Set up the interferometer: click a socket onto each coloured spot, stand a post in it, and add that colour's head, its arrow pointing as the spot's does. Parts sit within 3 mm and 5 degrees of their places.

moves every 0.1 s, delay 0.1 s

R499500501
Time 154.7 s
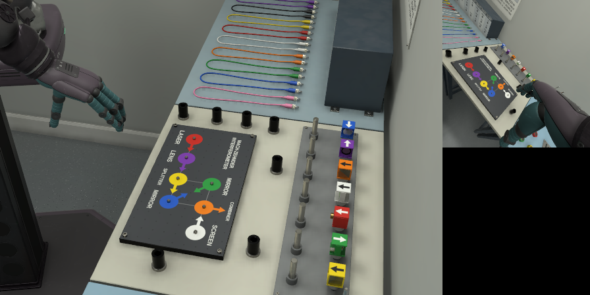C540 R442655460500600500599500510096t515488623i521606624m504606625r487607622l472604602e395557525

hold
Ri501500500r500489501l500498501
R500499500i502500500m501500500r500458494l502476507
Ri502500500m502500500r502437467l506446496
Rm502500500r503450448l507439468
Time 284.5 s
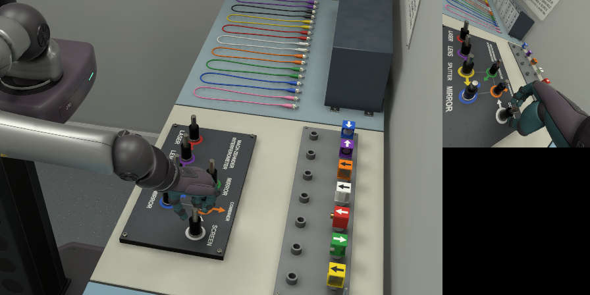C540 R490702452504600501584496554044t514517624i524575625m506577625r490542559l478540554e383624425

R513478494501509501500r500500504l500500502e508482502
R522484489502517502500r500500502e517477502
R530491485504528502500r500500502l501500502
R535496482505536502500
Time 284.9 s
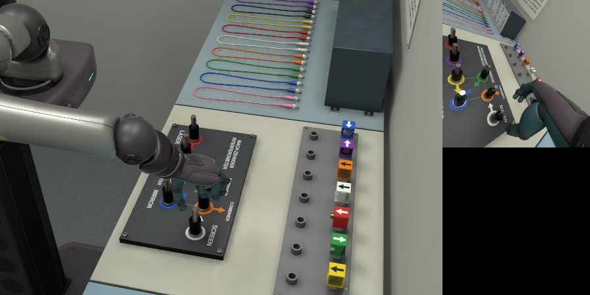C540 R495695450503600502591497541054t514512624i524581625m506581625r490541564l478540556e388615426

R537500482506540502500l500500502
R537501482506541501500l500500502
R534501483505539500500
R530501484505536499500
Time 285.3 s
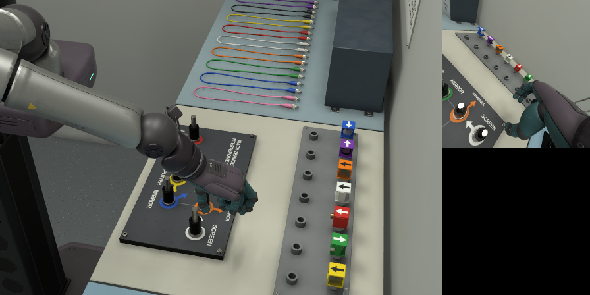C540 R509696443502600509600499494054t514512624i523581625m506581625r490541566l478540559e410592435

R527500485504532498500
R524499486503529498500
R522497486503527498500
R522497486503527498500
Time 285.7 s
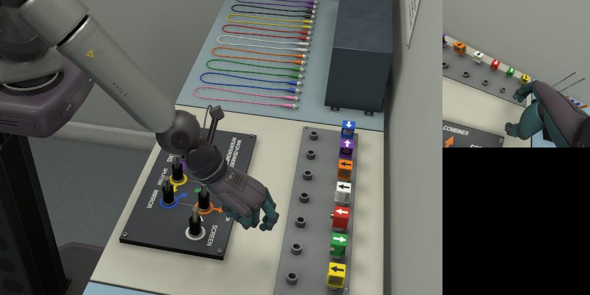C540 R519697438507599513590499456054t514512624i523581625m506581625r490541566l478540559e437577458

R525499484503531498500
R530501483503536497500
R535501482503541496500
R536502482503543495500
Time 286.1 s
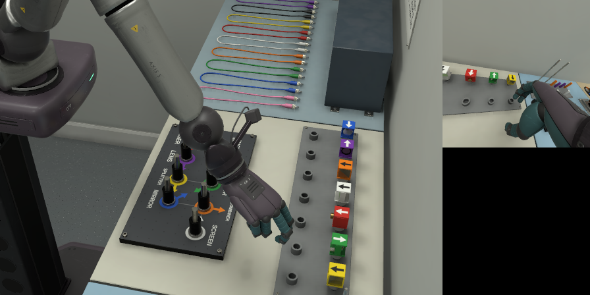C540 R529697433516598514565500424054t514512624i523581625m506581625r490541566l478540559e458578479

R536502482502543494500
R535503482502543494500
R536504483501542494500
R536507483500541495500
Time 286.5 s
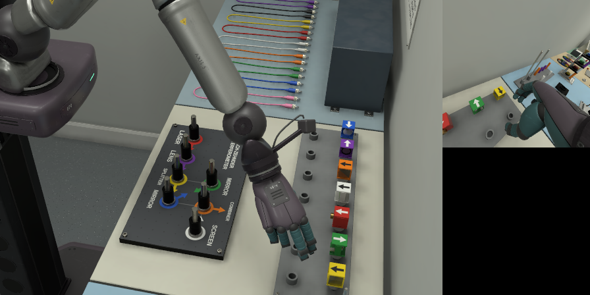C540 R543697425528596506518500402054t514512624i523581625m506581625r490541566l478540559e475591497

R534511485500533496500
R530514487499522497500
R520513490500512498500
R510511494
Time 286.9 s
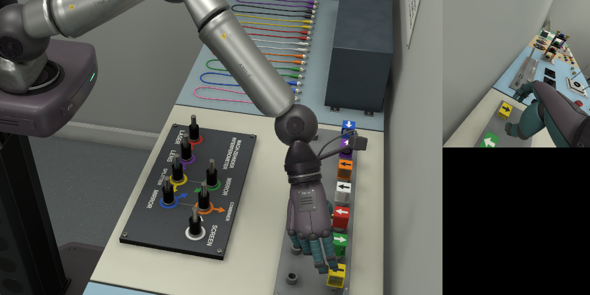C540 R555701420533594494481500402054t514512624i523581625m506581625r490541566l478540559e484608501

hold
R499503499
hold
hold
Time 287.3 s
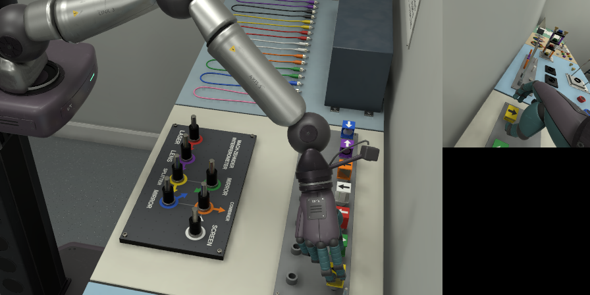C540 R557703419533594493478501402054t514512624i523581625m506581625r490541566l478540559e485611500

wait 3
R499499499
hold
R498499499
hold
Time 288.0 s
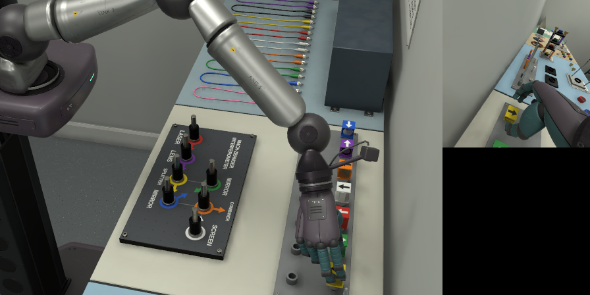C540 R557703419533594493478501402054t514512624i523581625m506581625r490541566l478540559e485611500

hold
hold
R499507499499500500500t501505500i500495500m500495500
R498515499
R498519499t500505500i500495500m501495500
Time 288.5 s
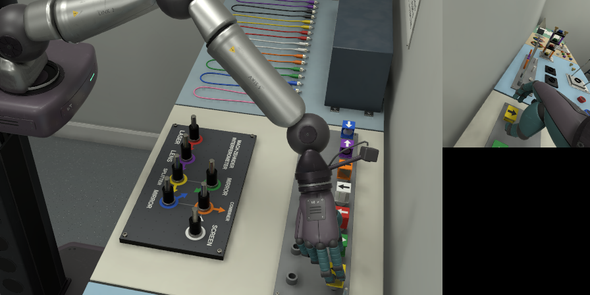C540 R557704418533594493478500402049t515515624i523578625m506579625r490541566l478540559e485613500

R498517500t500504500i500495500m501495500
R499510500t500504500i500495500m500495500
Rt500504500i500495500m500495500
Rt500504500i500495500m500495500
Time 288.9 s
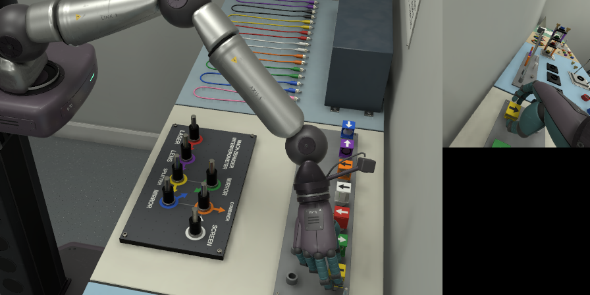C540 R557710418533594493478500402037t515520624i523572625m506572625r490541566l478540559e486616500

Rt500504500i500495500m500495500
Rt500504500i500495500m500495500
Rt500504500i500495500m500495500
Rt500504500i500495500m500495500
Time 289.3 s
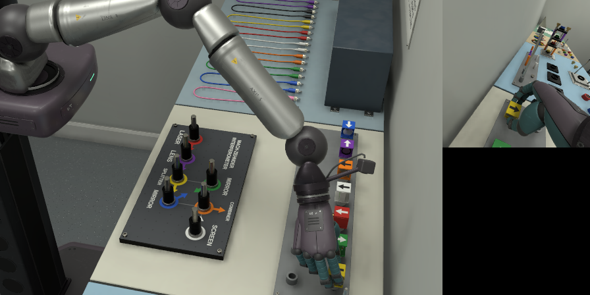C540 R557710418533594492478500402027t515524624i523566625m506566625r490541566l478540559e486616500

Rt500501500i500497500m500498500
Rt500505499i500498499m500498499
Rt501511497i499496498m499496497r500500497l501500498
Rt501515496i499494498m499494497
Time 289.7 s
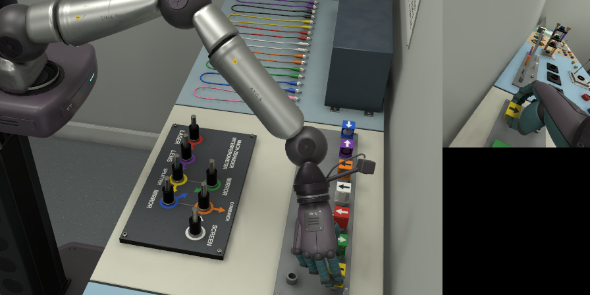C540 R557710418533594492478500402023t515526624i524564625m506564625r490541565l478540559e486616500

Rt501513497r500500497l501500497
Ri499492498m500493498r500500497
Rl501500498
Rr500500497l500500498
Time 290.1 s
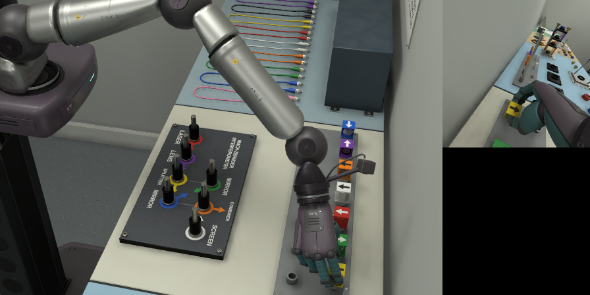C540 R557710418533594492478500402021t515528624i523564625m506564625r490540561l479540555e486616500

R499494500l500500498
R499484500r500501497l500500498
R496477503500499500500
R491475507500498500500r500501498l500501498
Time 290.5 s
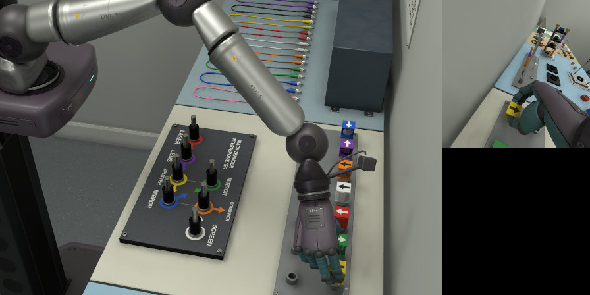C540 R557706418533594493478500402021t515528624i523564625m507563625r490541558l479540553e485613500

R484478514499495500500
R476481521500490500500
R468484529500483500500r500501499l500501499
R460487536500477500500
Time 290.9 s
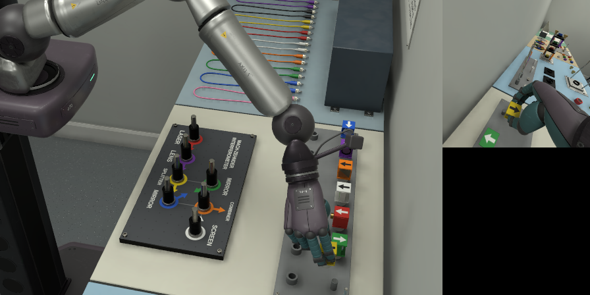C540 R549699425534594496490499401021t515528624i523564625m507563625r490542557l478541551e481600506

R454489541500473500500
R452490543500470500500
R452491543501470500500
R453492544501469500500e466460493
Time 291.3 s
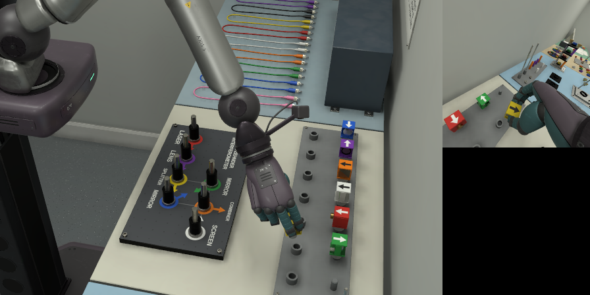C540 R531695443533594509529499404021t515528624i523564625m507563625r490542556l478541551e470582509

R453492544501470501500e467464491
R453492544501470501500e467468489
R453491543500470500500e466471487
R453491543500469500500e466474486
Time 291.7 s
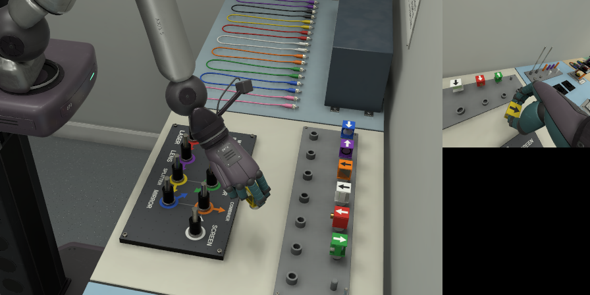C540 R516692457528594519559499419021t515528624i523564625m507563625r490542556l478541551e458570507

R453491543501469500500e467477487
R453491543501469501500
R453492543501470501500
R454492543500470500500
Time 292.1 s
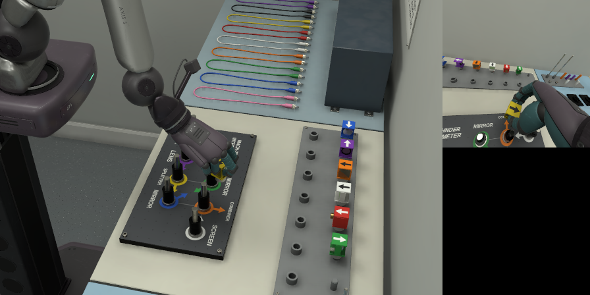C540 R499689473518594528585499447021t515528624i523563625m507563625r490542556l478541551e446563503

R455493542501472500500
R457495539501476500500
R463500533501483501500
R471506526500490501500
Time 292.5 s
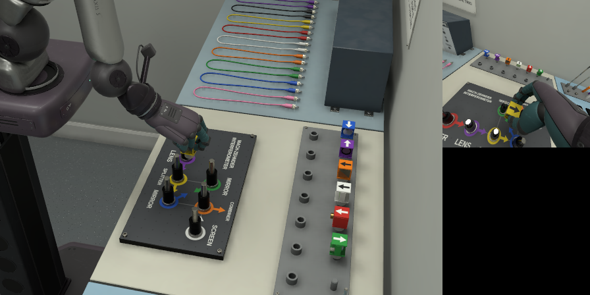C540 R484687488509594533597499475021t515528624i523563625m507563625r490542556l478541551e438558503

R481509517
R490509509
R495506503
R498503500
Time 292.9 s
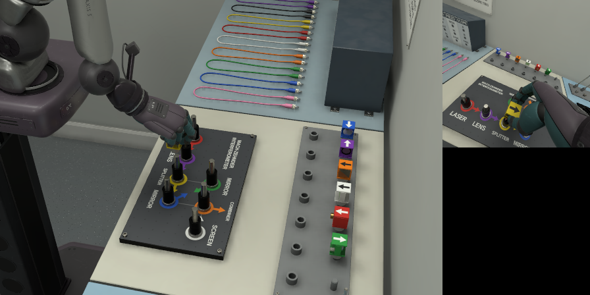C540 R479691493507594533598500478021t515528624i523563625m507563625r490542556l478541551e440559503

R499501499
hold
hold
hold
R500503499501498500500
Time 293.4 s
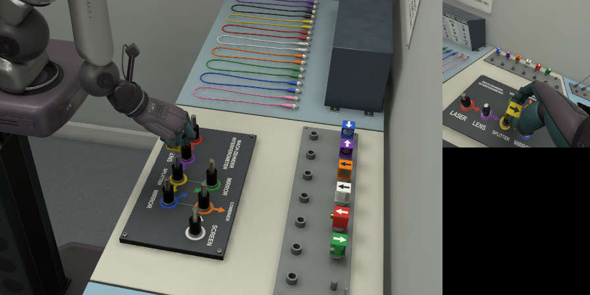C540 R479691493507594533598500478021t515528624i523563625m507563625r490542556l478541551e440559503

R501506498
R501508498
R500508499500499500500
R499509500
